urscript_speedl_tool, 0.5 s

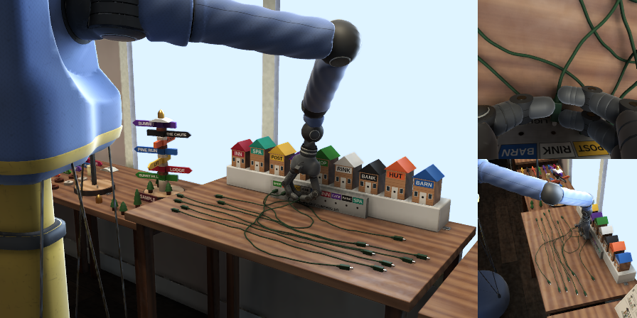R 220 612 1812, -13 98 13, -82 -18 54, 3, tips 0 -15 159, 15 10 161, -15 12 160. Base. Camera 649, 0 25 97, 100 0 0

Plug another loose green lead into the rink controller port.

speedl(in_tool([-0.036, -0.002, 0.001, 0.02, -0.01, 0.00]), a=5)
rq_move(255)
set_thumb([0.000, 0.000, 0.000])
set_index([0.000, 0.000, 0.000])
set_middle([0.000, 0.000, 0.000])
set_base([0.000, 0.000, 0.000])
